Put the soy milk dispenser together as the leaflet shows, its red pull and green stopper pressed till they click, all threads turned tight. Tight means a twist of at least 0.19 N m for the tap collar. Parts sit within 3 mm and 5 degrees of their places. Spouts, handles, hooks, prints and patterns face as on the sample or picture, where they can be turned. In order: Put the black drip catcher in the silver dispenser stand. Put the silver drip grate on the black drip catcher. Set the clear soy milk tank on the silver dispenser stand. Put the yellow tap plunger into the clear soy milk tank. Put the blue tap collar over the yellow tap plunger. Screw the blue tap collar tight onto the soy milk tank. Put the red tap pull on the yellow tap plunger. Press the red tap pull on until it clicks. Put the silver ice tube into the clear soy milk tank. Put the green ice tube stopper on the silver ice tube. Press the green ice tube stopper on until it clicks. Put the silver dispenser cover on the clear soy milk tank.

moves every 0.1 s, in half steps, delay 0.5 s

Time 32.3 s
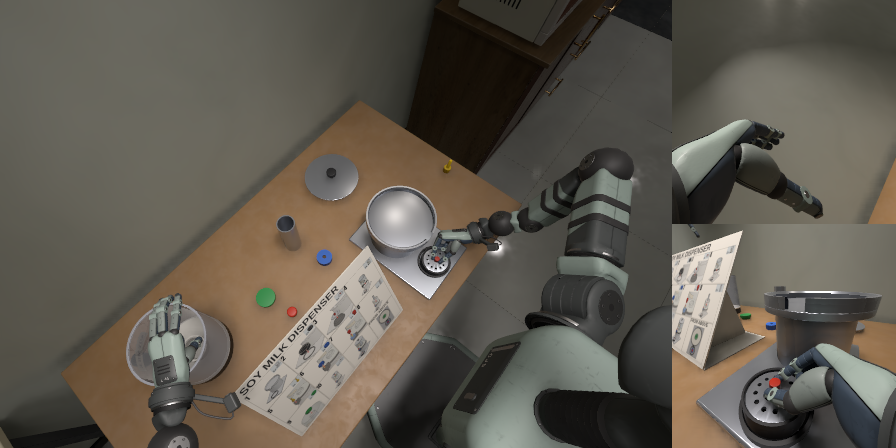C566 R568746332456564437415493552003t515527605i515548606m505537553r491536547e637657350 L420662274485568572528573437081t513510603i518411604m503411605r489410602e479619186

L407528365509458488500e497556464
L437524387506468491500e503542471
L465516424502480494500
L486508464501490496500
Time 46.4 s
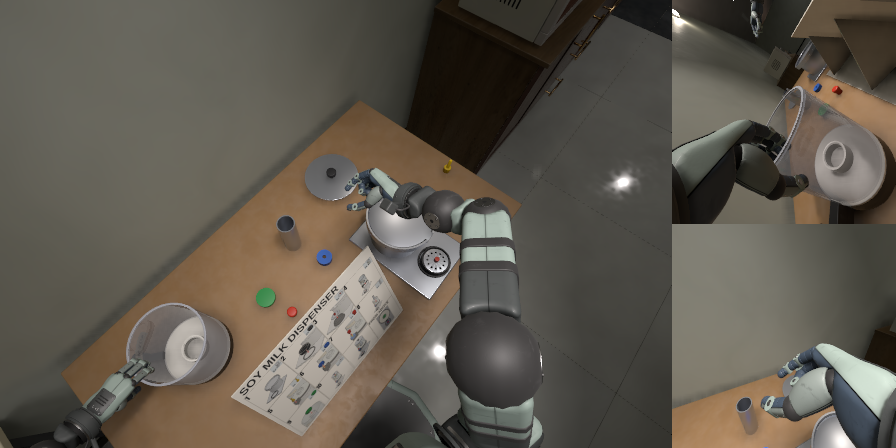C566 R502655335424565494493500600018t512518605i513561606m505536562r491534555e538595255 L387711250504594533449530419037t513486604i518436605m503436605r490435602e405634171

hold
hold
hold
R503506502500498500500
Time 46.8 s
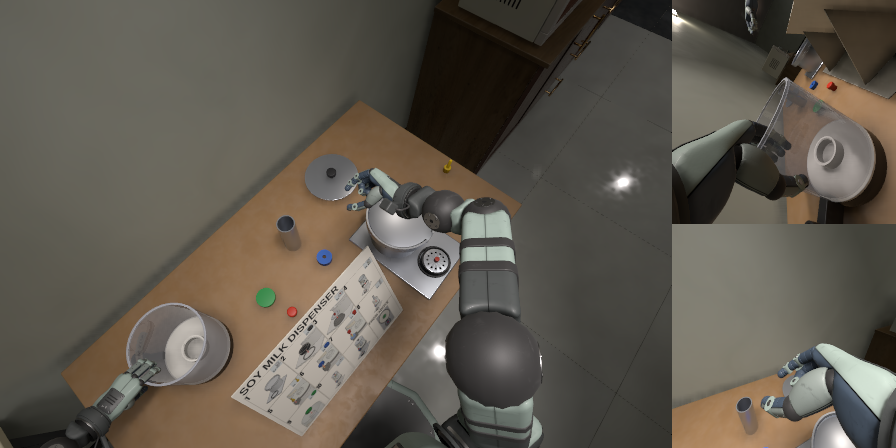C566 R502655335424565494492500600018t512518605i513561606m505536562r491534555e538595255 L387716250504594533449530419037t513486604i518436605m503436605r490435602e404636172

R502518508501496498500e512504520
R498532515500496496500e521504528
R495544520501494494500e529506537
R493552524505490491500e535510547
R491558525505490491500e543516554
R485560526505490491500e553520557
R484558525508488491500e560528561
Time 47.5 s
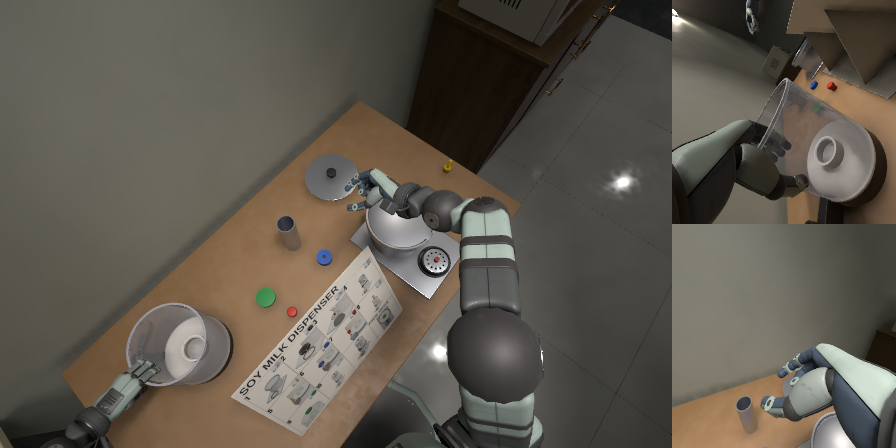C566 R502658336425566493491500600018t512518605i513561606m505536562r491534555e540596259 L387716250504594533449530419037t513486604i518436605m503436605r490435602e404636172

R483550527511488492500e564534561
R483540530512492495500e568542559
R487530532512494495500e570548555
R495520534514496496500e573552550
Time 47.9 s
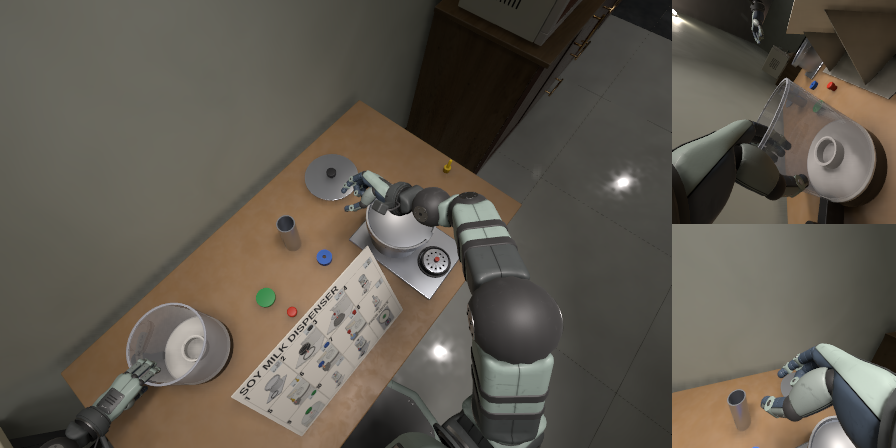C566 R499672342430571489483498598018t512518605i513561606m505536562r491534555e550599270 L387716250504594533449530419037t513486604i518436605m503436605r490435602e404636172

R506508538514500496500e572556543
R517500539511502497500e570558535
R526494540509504496500e565560527
R536492539508506498500e560558520
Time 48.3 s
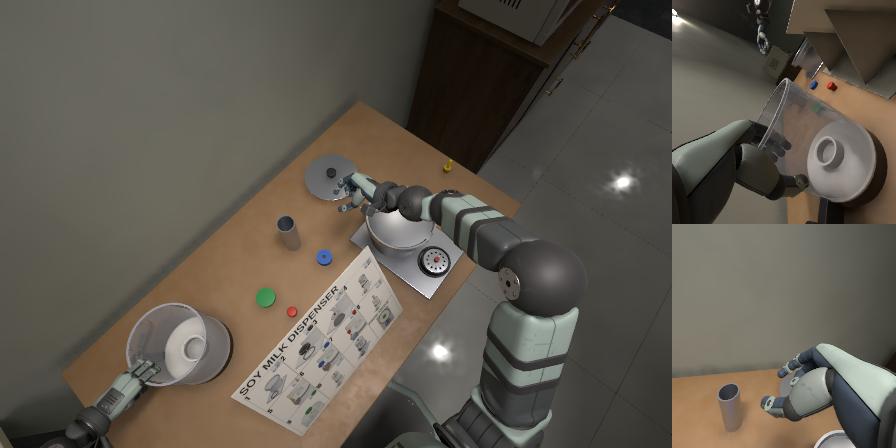C566 R496681348434575490476492597018t512518605i513561606m505536562r491534555e565607282 L387716250504594533449530419037t513486604i518436605m503436605r490435602e404636172

R544492536506508497500e554554514
R547492531505508498500e545548509
R547492527504506497500e538540505
R542494519501506498500e529532502
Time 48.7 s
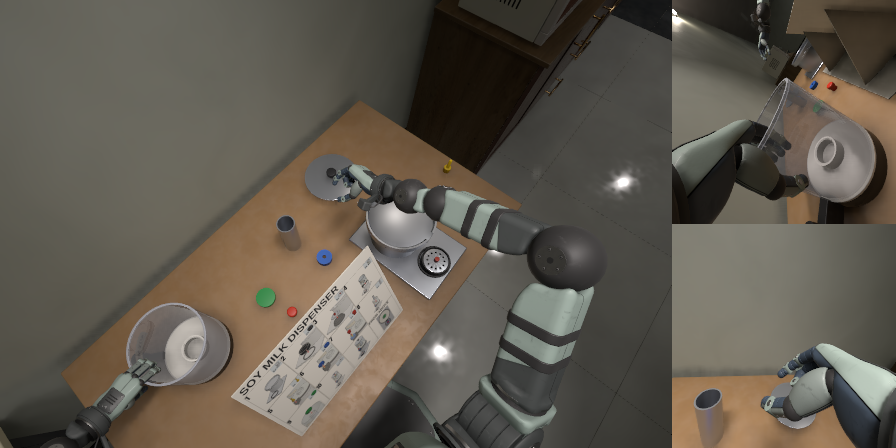C566 R497682356436577496475484595018t512518605i513561606m505536562r491534555e581620290 L387716250504594533449530419037t513486604i518436605m503436605r490435602e404636172

R530496512501506498500e518522501
R518498505e508514502
R508496502
R503498499
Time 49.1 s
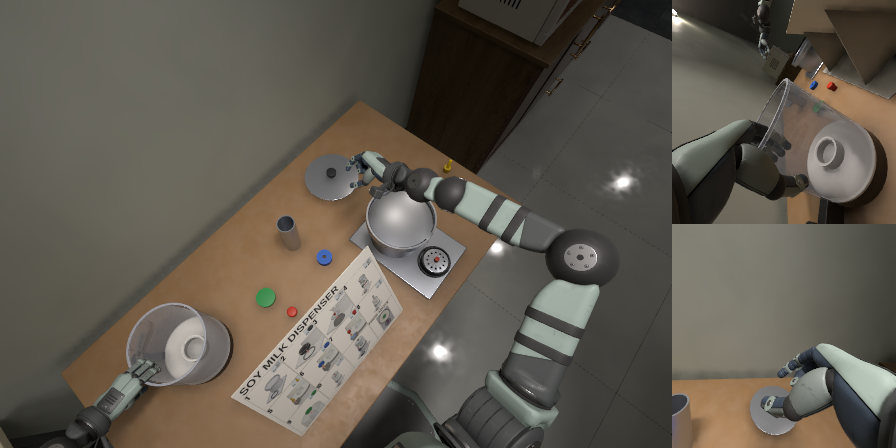C566 R506681365438578503479480596018t512518605i513561606m505536562r491534555e593630291 L387716250504594533449530419037t513486604i518436605m503436605r490435602e404636172

hold
hold
hold
hold
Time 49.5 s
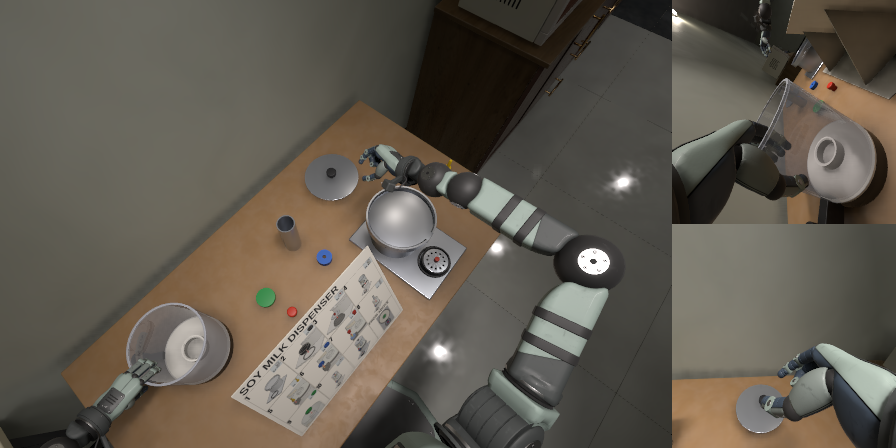C566 R512680368439579506482479596018t512518605i513561606m505536562r491534555e596634291 L387716250504594533449530419037t513486604i518436605m503436605r490435602e404636172

hold
R500496496
hold
R499498497
hold
R501498498
R499490486503496502500 Lt500497500i500503500m500502500r500503500
R492468454511484504500 Lt500495500i500505500m500504500r500505500
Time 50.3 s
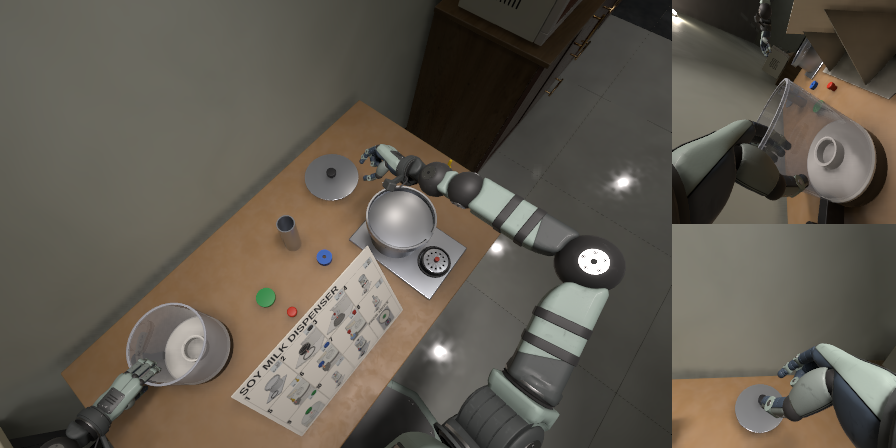C566 R511680367439579506482479596018t512518605i513561606m505536562r491534555e596633291 L387716250504594533449530419037t513486604i518436605m503436605r490435602e404636172

R486448428517476507500 Li500505500m500504500r500505500
R484440415520472509500 Lt500496500i500505500m500504500r500505500
R482440414520470509500 Lt500496500i500505500m500504500r500505500
R481440416519468511500e539540483 Lt500496500i500505500m500504500r500505500
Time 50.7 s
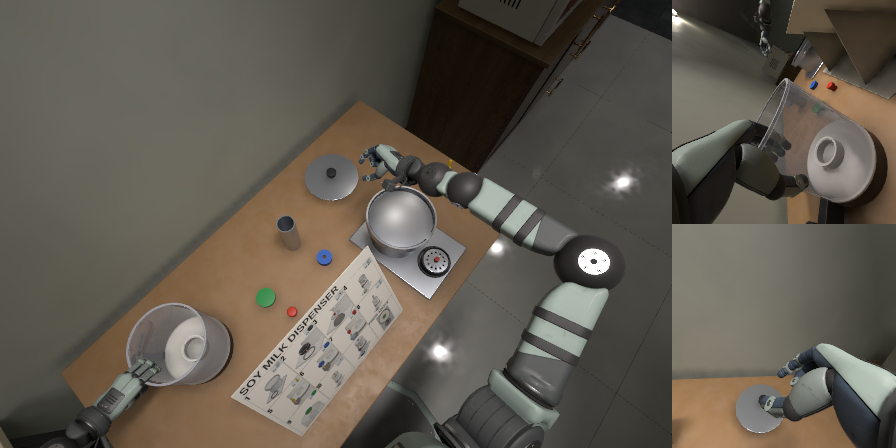C566 R511679367439579506481478596018t512518605i513561606m505536562r491534555e597633291 L387716250504594533449530419036t513485604i518437605m503436605r490436602e404636172

R482444421516470512500e533550491 Lt500496500i500505500m500504500r500505500
R489452434515476511500e524546495 Lt500496500i500505500m500504500r500505500
R494464450511482509500e513532498 Lt500496500i500505500m500504500r500505500
R496476466506488506500e504518500 Lt500496500i500506500m500504500r500505500
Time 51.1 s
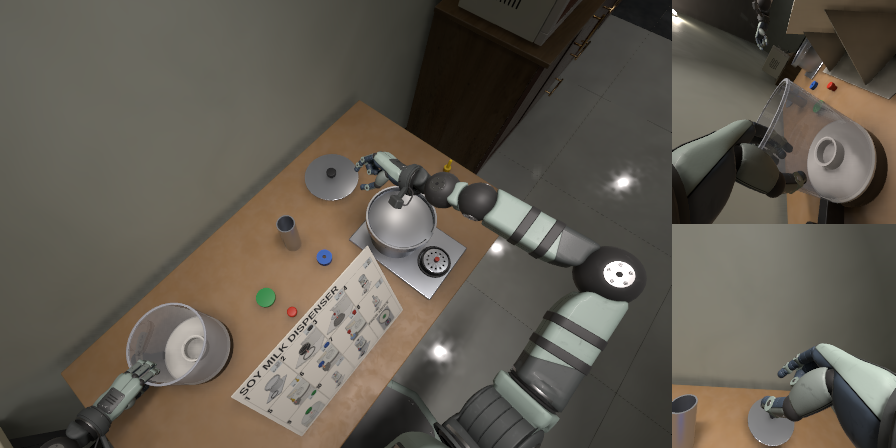C566 R508669352434575504467465588018t512518605i513561606m505536562r491534555e607637285 L387715250504594533449530419027t513481604i518442605m504441605r490442602e404636172

R497486480503494502500e502508501 L501500498t500496500i500506500m500504500r500505500
Lt499496500i500503500m500504500
Lt499495500i500499499m500504500r500500499
Lt500495500m500504500
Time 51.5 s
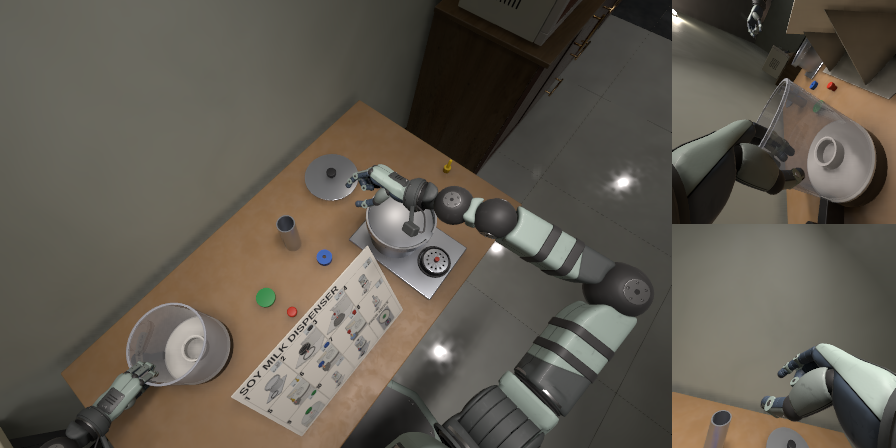C566 R504657336428569499454452575018t512518605i513561606m505536562r491534555e613647283 L387716250504594533449530419017t513476604i518448606m504446605r490448602e404636172

Lt500495500m500505500
Lt500501500m500505500
Lt500501500i500499501m500503500
Lt501486495i500506498m500503498r500502499
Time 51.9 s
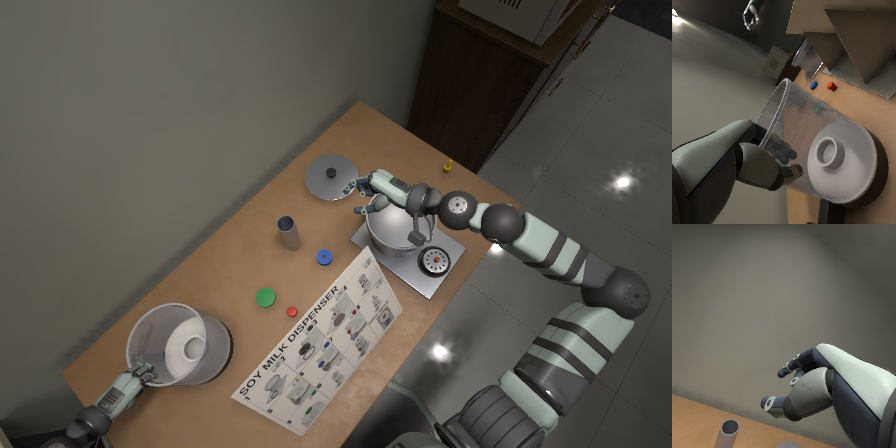C566 R504655333427568498451450572018t512518605i513561606m505536562r491534555e613648283 L387716251504594533449530419007t513471605i518454606m504450605r490452603e404636172

L501488498t504470485i499515493m500507495r500503499
L503458499500496500500t507460473i499522488m501511492r501505498e509478484
L507426508502490501500t506462474i499519490m501513492r501507498e518458476
R505496496 L512408520502478501500r501507497
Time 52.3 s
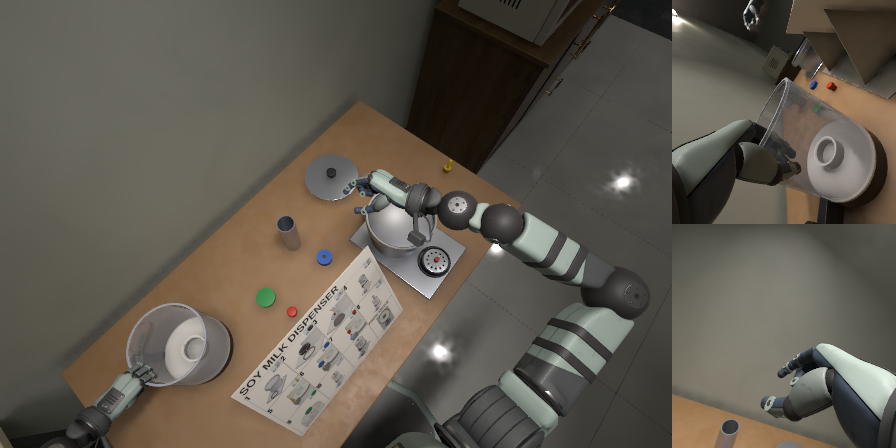C566 R504655333427568498451450572018t512518605i513561606m505536562r491534555e613648283 L387716250504594533449530419004t512470605i518451605m503455606r489450602e404636172

L516400529502468501500i499517491m498512493r501509496
L518402533503464499500
L517406535505462498500
L516410537505462498500
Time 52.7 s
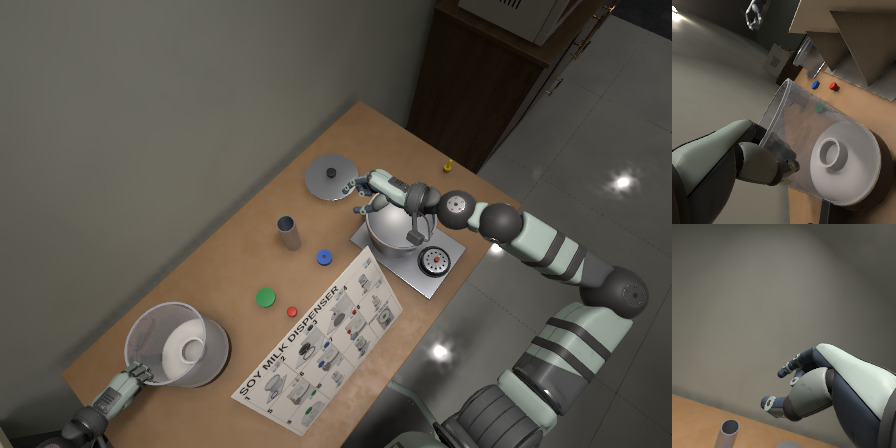C566 R503655333427569498451450572018t512518605i513561606m505536562r491534555e613648283 L387709251503595532452529417000t512466604i517456603m506455605r490449602e406631169

L516410537504464500500
L516410537504464500500
L516408537504464500500
L516408537503462499500
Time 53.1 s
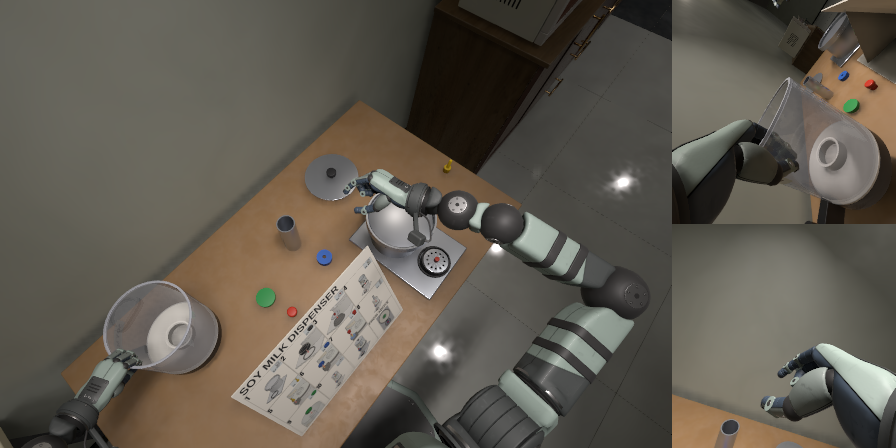C566 R504655333427568498451450572018t512518605i513561606m505536562r491534555e613648283 L390689259494595531475529407000t512466604i518456604m505455605r490450602e415617167

L516410537503462499500
L518412538504462500500
L518414538503464502500e558470544
L516420537503464502500
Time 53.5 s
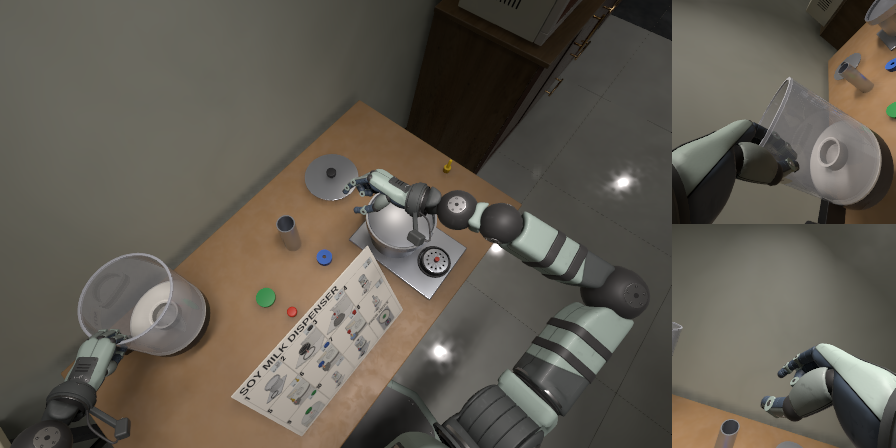C566 R503655333427568498451450572018t512518605i513561606m505536562r491534555e613648283 L392670267486595529502530404000t512466604i518456604m505455605r490450602e426605169

L519428536503462502500
L521438532503462502500
L521452528503464502500
L519468520503468502500t508463474
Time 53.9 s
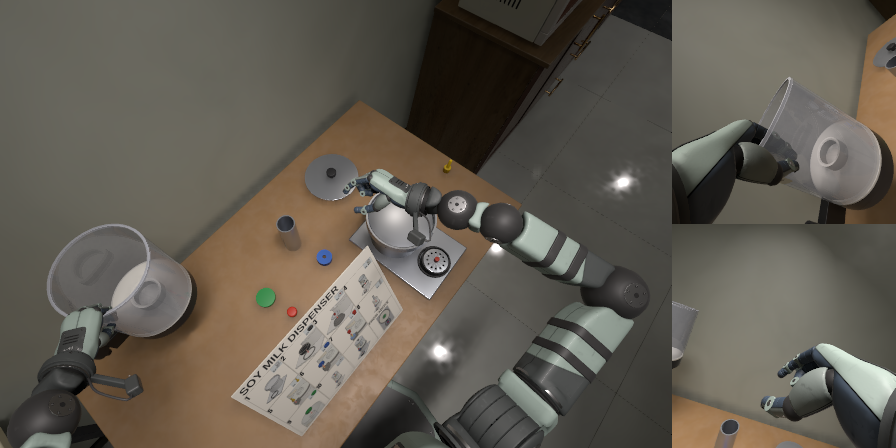C566 R504655333427568498451450572018t512518605i513561606m505536562r491534555e613648283 L396652276478595524528529409000t512466604i518456604m505455605r490450602e440596177

L516480512503476502500
L510488503503482502500
L505494498503488502500
L502496497503496504500
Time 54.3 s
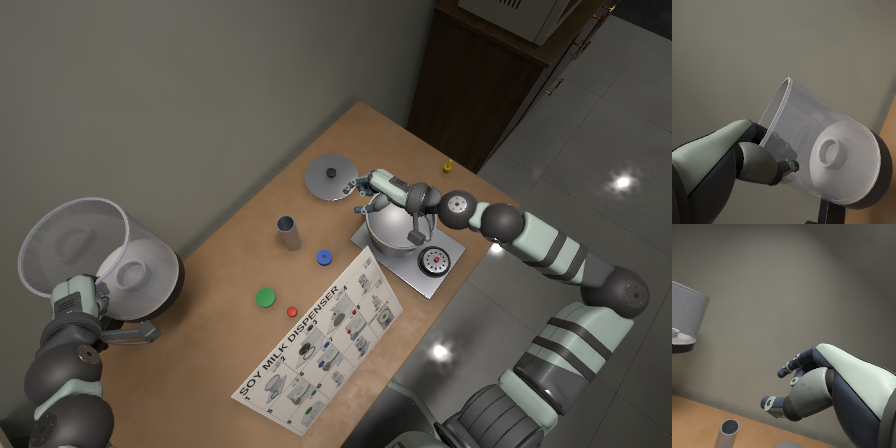C566 R504655333427568498451450572018t512518605i513561606m505536562r491534555e613648283 L400639284473595517553529420000t512466604i518456604m505455605r490450602e453592189

L500494496
L500494496503500504500
hold
L500494496503500504500
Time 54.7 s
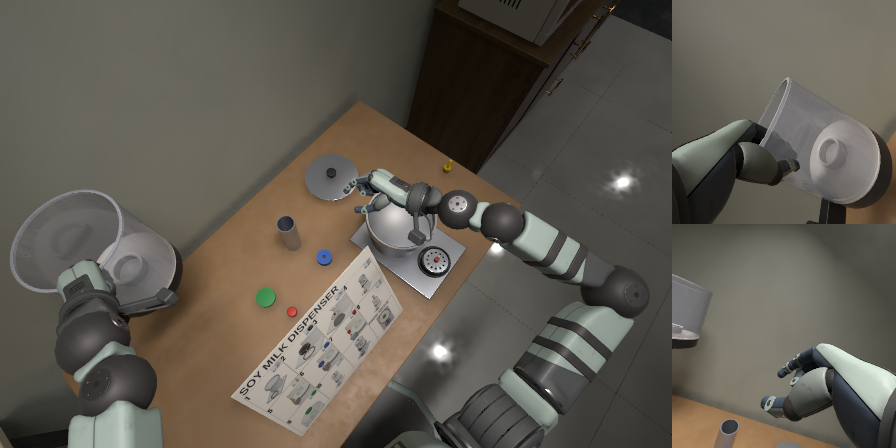C566 R504655333427568498451450572018t512518605i513561606m505536562r491534555e613648283 L402637286471595513564529429000t513466604i518456604m505455605r490451602e459593195

B500496501
B499492502
B498487502
B497482503
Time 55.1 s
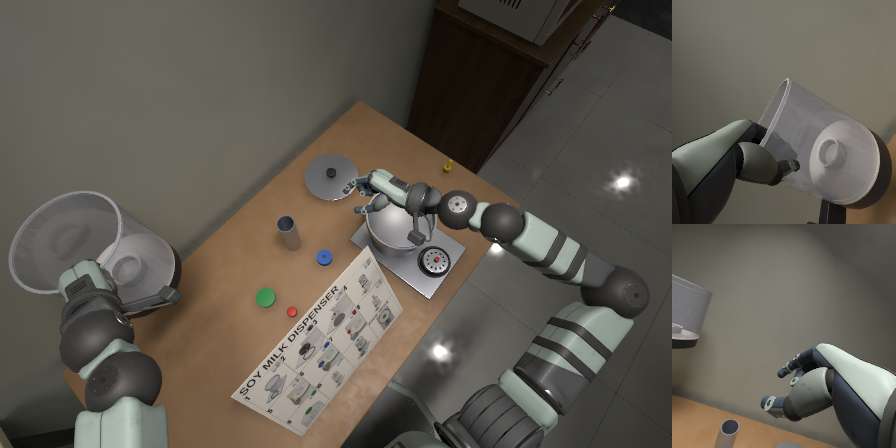C566 R504655333427568498451450572018t512518605i513561606m505536562r491534555e613648283 L402637286470595513564530429000t513466604i518456604m505455605r490451602e460593195

B497477504
B496472505
B496468505
B495464506
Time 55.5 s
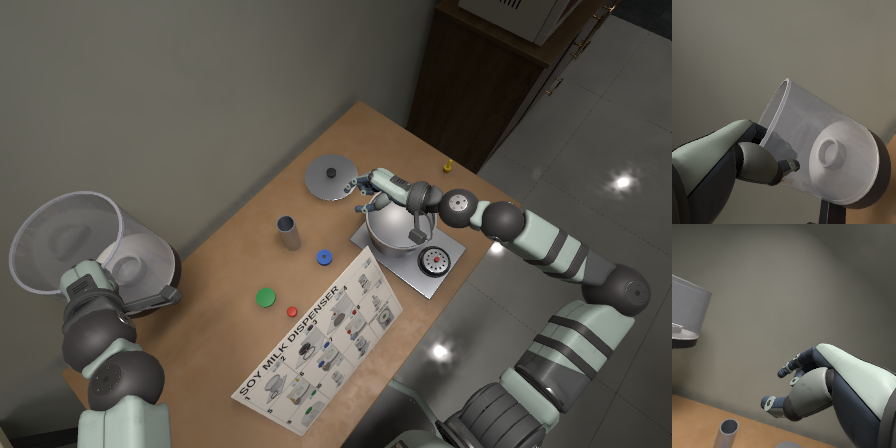C566 R505655334427569498451450571018t512518605i513561606m505536562r491534555e616648285 L404638287470594513564530429000t513466604i518456604m505455605r490451602e462593196

B494461507
Lt506463475i498516491m500511494r500508496 B494457508
B494453508
B493450509
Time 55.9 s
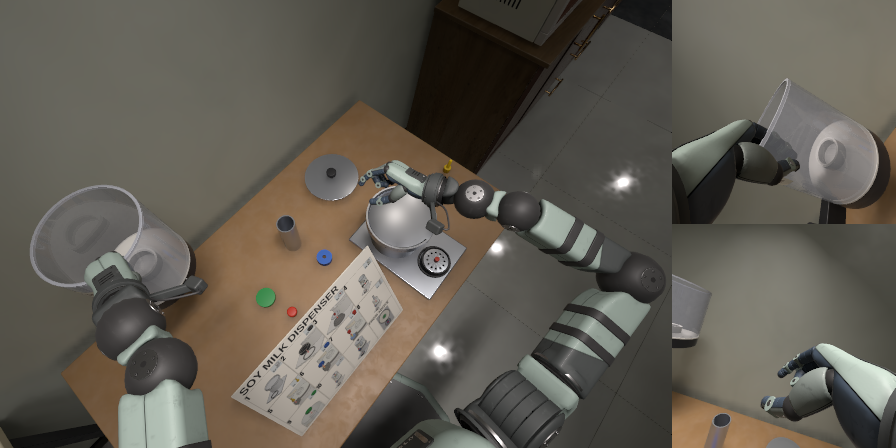C566 R514655339427568497450450571018t512518605i513561606m505536562r491534555e625648292 L414638291470594512565530430000t514466604i518456604m505455605r490451602e473593201

B493447509
Lm497511493 B493444510
B492442510
B492440511
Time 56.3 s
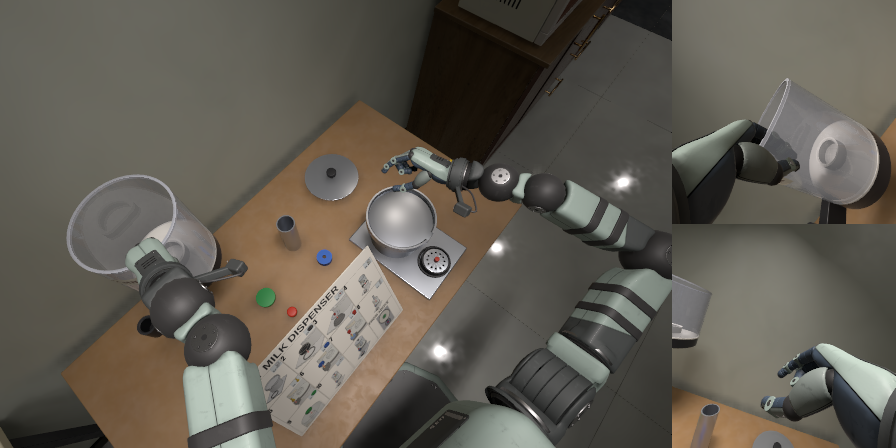C566 R528655347427568495448450570018t512518605i513561606m505536562r491534555e640648302 L428638296469594512567530432000t514466604i518456604m508456604r490451601e490593208

Li499517491m502509495 B492438511
B491436511
B491435511
B491434512
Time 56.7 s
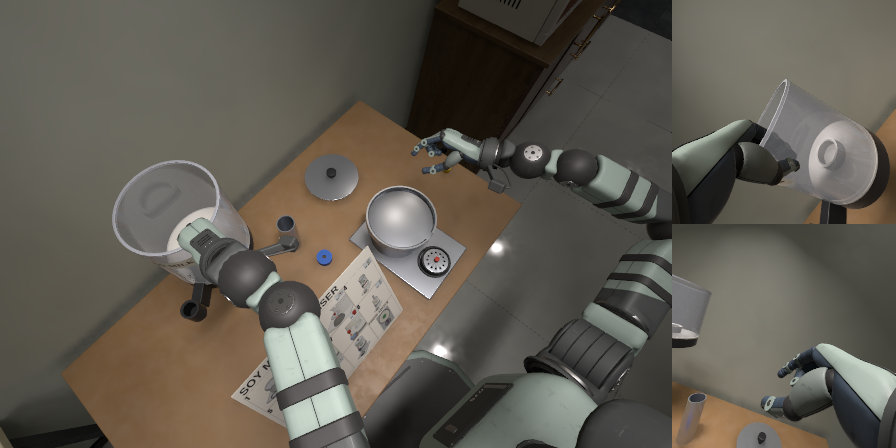C566 R545655359427568493446450568018t512518605i513561606m505536562r491534555e658648317 L447638305469594511569530434000t513466604i517455604m502456604r489452601e511593218

B491434512
B491434512
B492435511
B492435511
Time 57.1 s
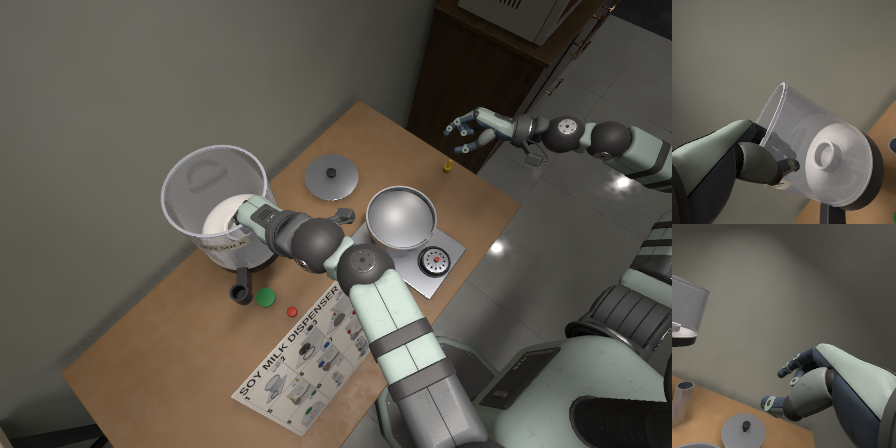C566 R564655372428568490444450566018t512518605i513561606m505536562r491534555e679648334 L468638315469594510571530436000t513465604i517455604m502456604r489453601e535593230

B492436511
B492438512
B492440511
B492441510
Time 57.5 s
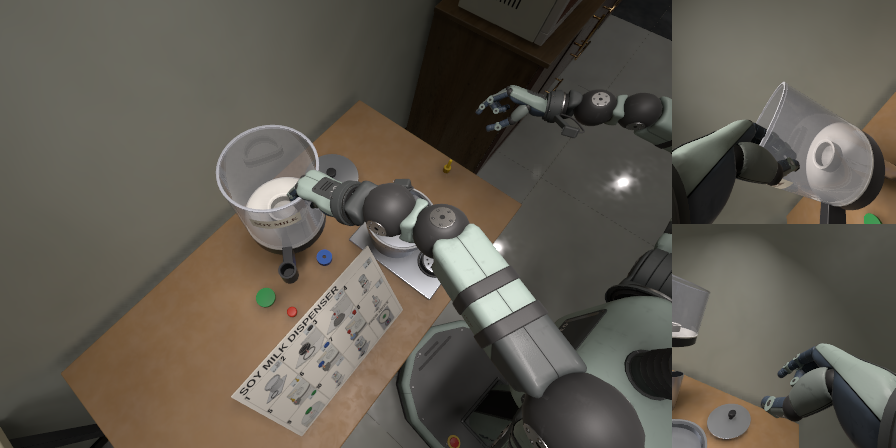C566 R584655387428568488442450564018t512518605i513561606m505536562r491534555e699648353 L490637326468594509573530439000t513465604i517455604m502456604r489453601e559593244

B492444510
B493447510
R501498496 B493450509
Lt505463475 B493453508
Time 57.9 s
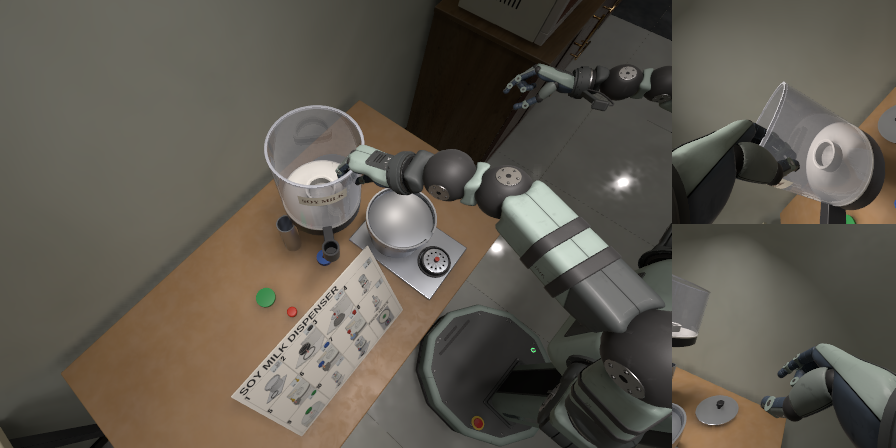C566 R604655403429568485439450562018t512518605i513561606m505536562r491534555e718648372 L512638339468594507575530442000t513465604i517455604m502456604r489453601e582593258

B494456507
B495460507
B495464507
B495469506
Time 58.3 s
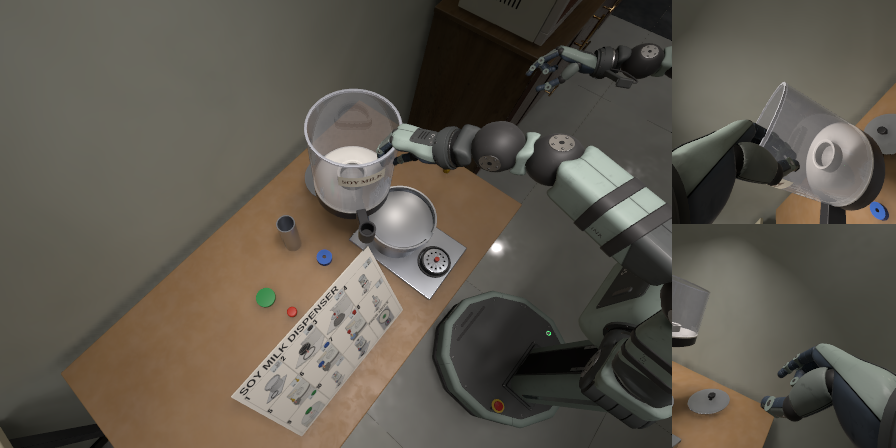C566 R617655414429568483438450560018t512518605i513561606m505536562r491534555e734648388 L527637348468594507577530444000t513465604i517455604m502456604r489453601e601593270

B496473505
B497477504
B498482503
B498487502
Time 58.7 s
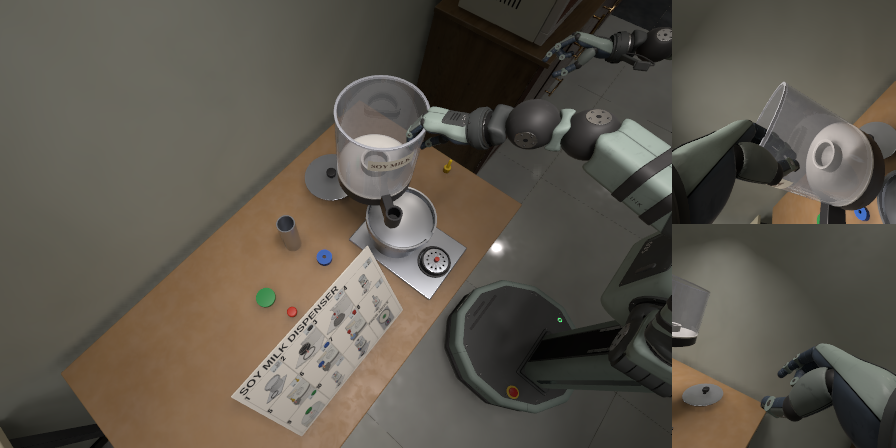C566 R628655425429568481436450559018t512518605i513561606m505536562r491534555e746648401 L540637356468594506578530445000t513465604i517455604m502456604r489453601e616593280

B499491501
hold
Lt504463475m502510495
hold
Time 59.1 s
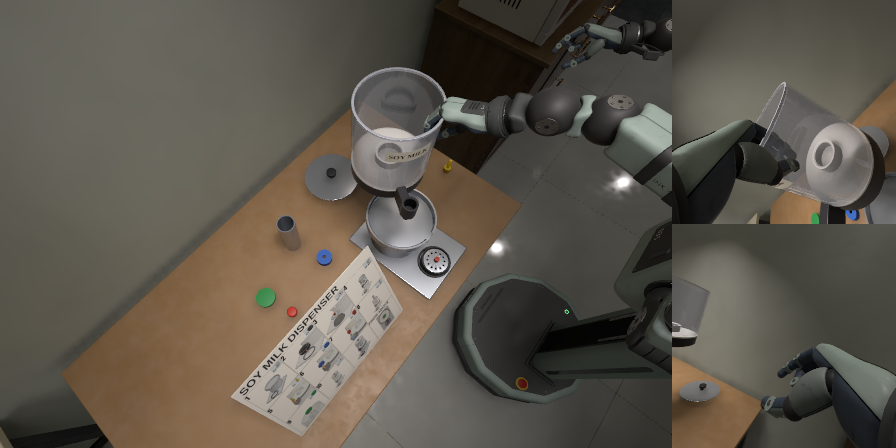C566 R634655430430568481436450558018t512518605i513561606m505536562r491534555e752648408 L547637361468594505579530446000t513465604i517455604m502456604r489453601e624593286

hold
hold
hold
R503498497 L521516489502484504500
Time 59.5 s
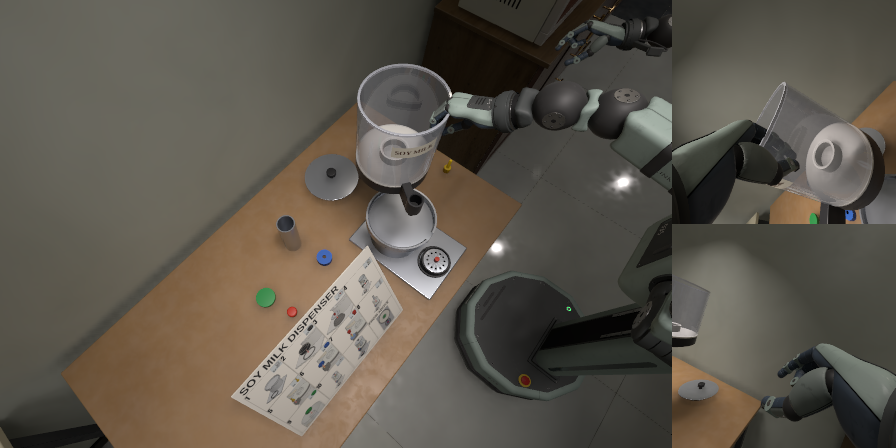C566 R635655432430568480435450558018t512518605i513561606m505536562r491534555e754648410 L548637362468594505579530446000t513465604i517455604m502456604r489453601e625593287

L536540482502468504500
L539554482500462503500m503511493
L534552485502462504500
L526558486503462503500e503520552
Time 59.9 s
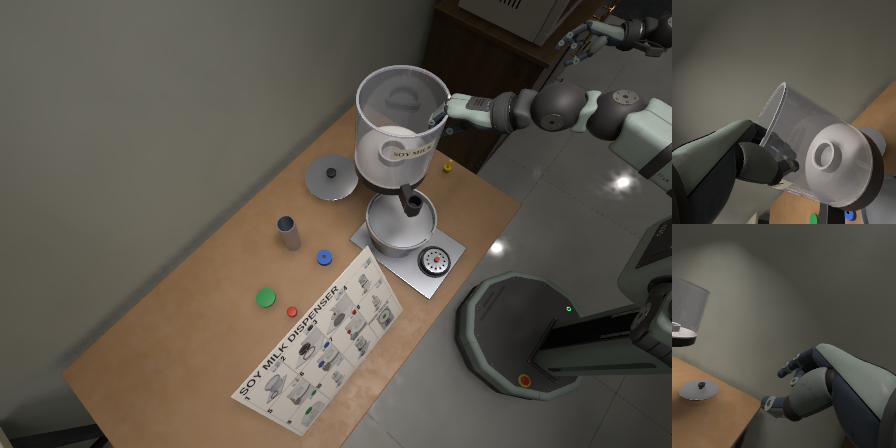C566 R635655432430568480435450558018t512518605i513561606m505536562r491534555e754648410 L548637362468594505579530446000t513465604i517455604m501456605r489453601e625593287

L522560488501462501500e483528553
L518560490500462503500e476534557
L517560491499462504500e476540563
L513552493500466503500
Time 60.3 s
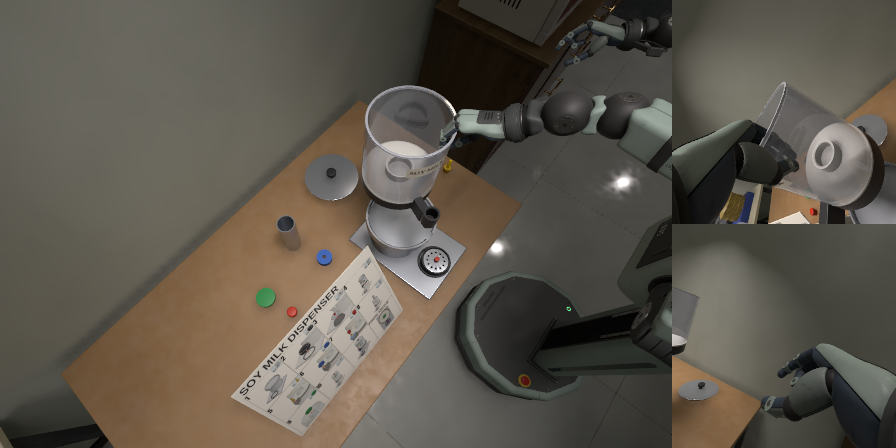C566 R636655432430568480435450558018t512518605i513561606m505536562r491534555e754648410 L556650359467594496591531472000t512466604i517455604m501456605r489453601e633594295

L508544494500472503500
L505530494499484504500
L503518494499494504500
L500506494
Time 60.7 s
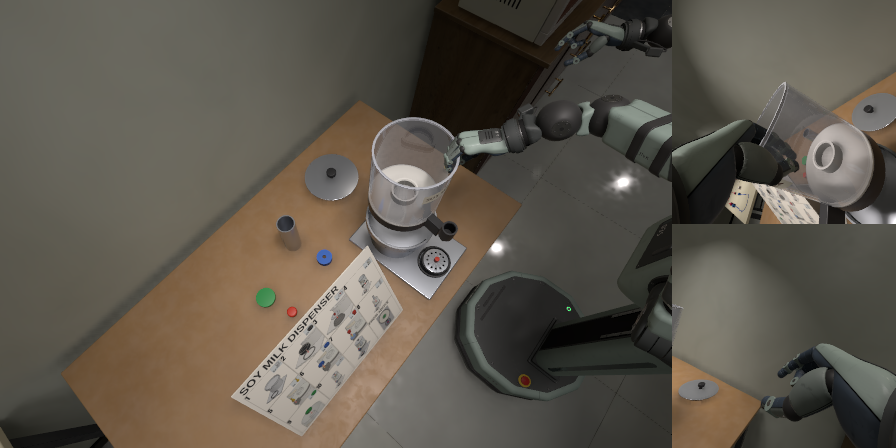C566 R635655432430568480435450558018t512518605i513561606m505536562r491534555e754648410 L560663357470595488595530496000t512465604i517455604m501456604r489453601e628600306

hold
Lt504463475r501505498
hold
L503494497497500503500
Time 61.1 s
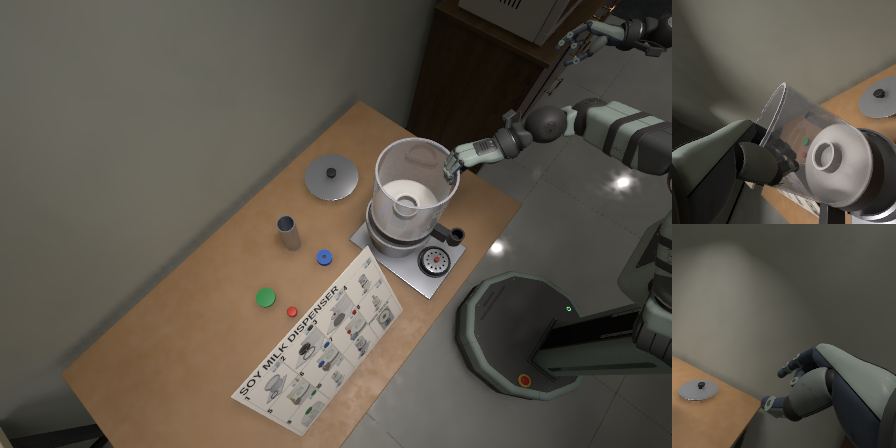C566 R635655432430568480435450558018t512518605i513561606m505536562r491534555e754648410 L561672357472595484595530509000t512465604i517455604m501456604r489453601e627605313

hold
hold
hold
hold
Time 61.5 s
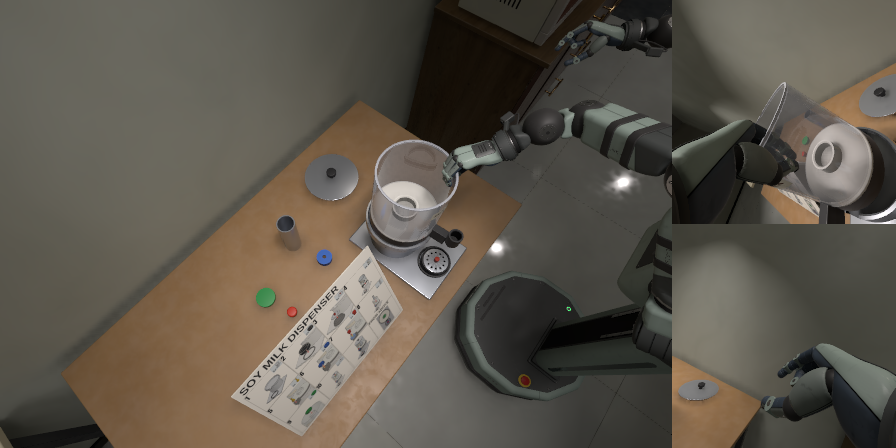C566 R635655432430568480435450558018t512518605i513561606m505536562r491534555e754648410 L561672357472595484595530509000t512465604i517455604m501456604r489452601e626606313

L500494494
L498494493t503463475m503512493r501506497
hold
hold
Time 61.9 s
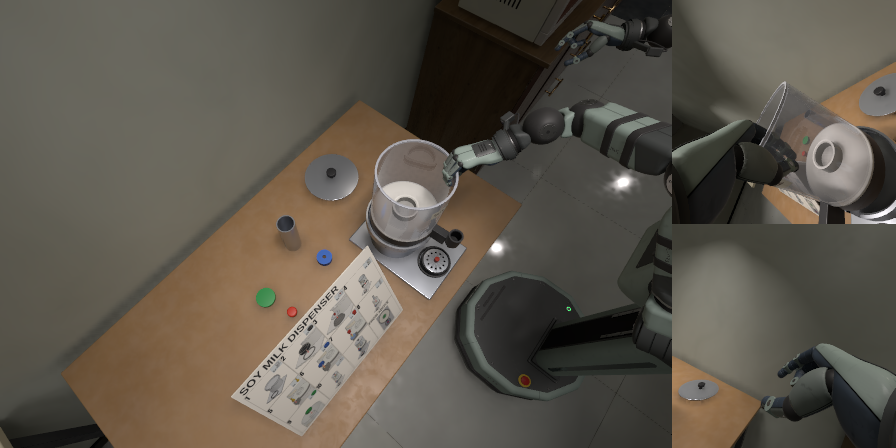C566 R635655432430568480435450558018t512518605i513561606m505536562r491534555e754648410 L561672357472594483595530509000t512465604i517455604m501456604r489452601e627606313

Lm500510495
hold
L503496497
L503500497t504464476m502512493
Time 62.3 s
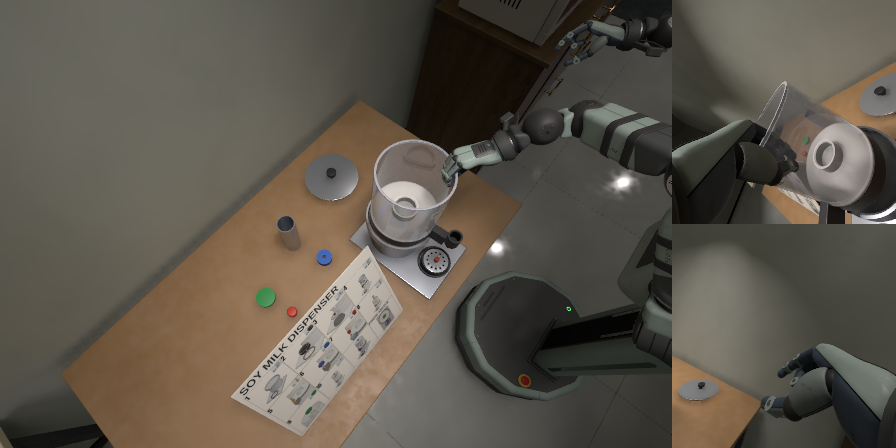C566 R635655432430568480435450558018t512518605i513561606m505536562r491534555e754648410 L560672356472594483595530509000t512465604i517455604m504456605r490452601e626606313

L503504500
L501506501
L501506501m499509495
L501504501
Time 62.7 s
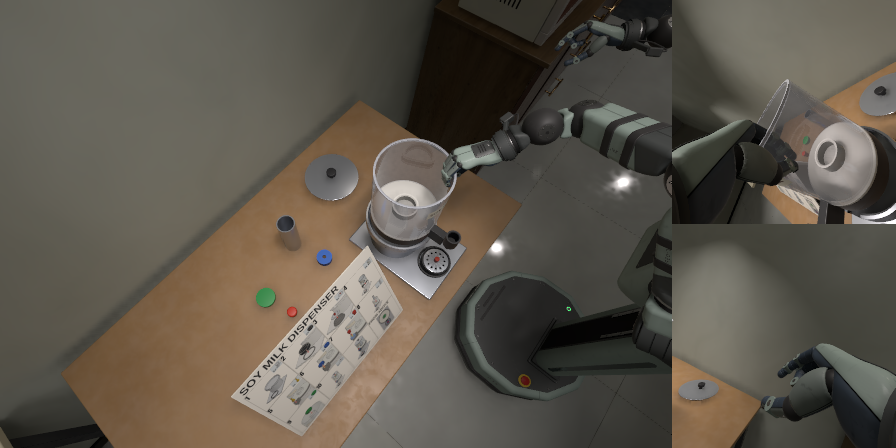C566 R635655432430568480435450558018t512518605i513561606m505536562r491534555e754648410 L560672357472594483595530509000t511465604i517455604m501455605r489451601e626606313

L504504501
L503504500t505464476m501511494
L501504501
L501504501
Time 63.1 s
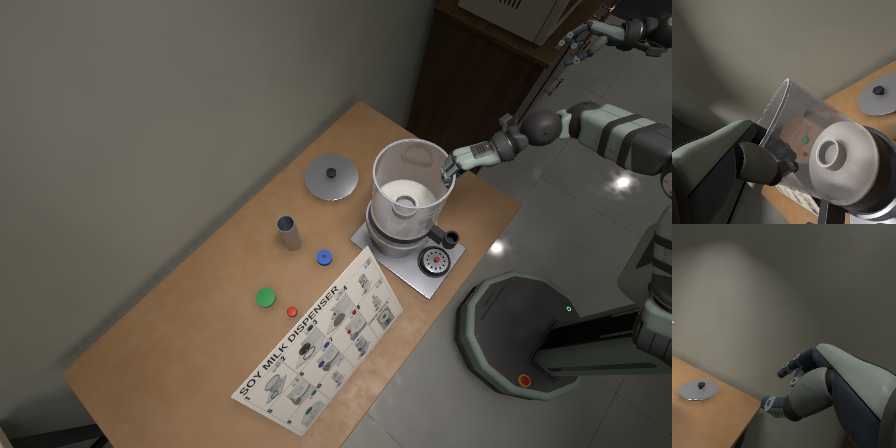C566 R635655432430568480435450558018t512518605i513561606m505536562r491534555e754648410 L561674357472594483595530508000t511465604i517455604m505455605r490450602e626607314

L501506499m499509495
L503506497
L501494496
hold
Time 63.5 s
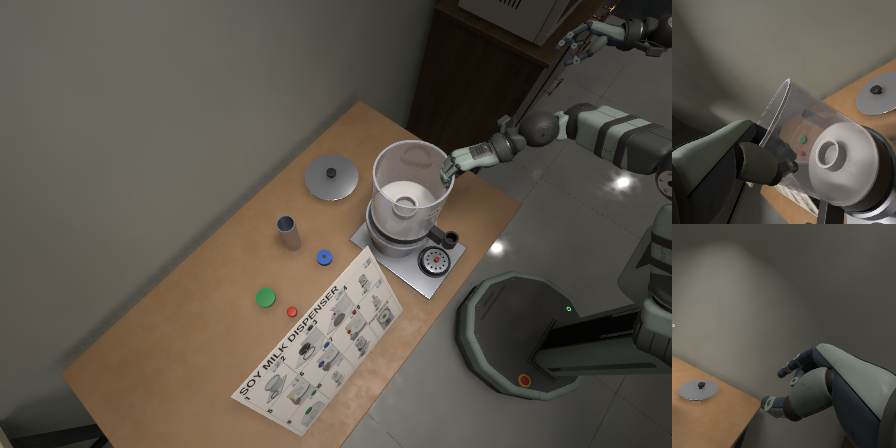C566 R635655432430568480435450558018t512518605i513561606m505536562r491534555e754648410 L561676358472594483595530508000t511465604i517455604m505455605r490450602e626608316

hold
hold
hold
hold
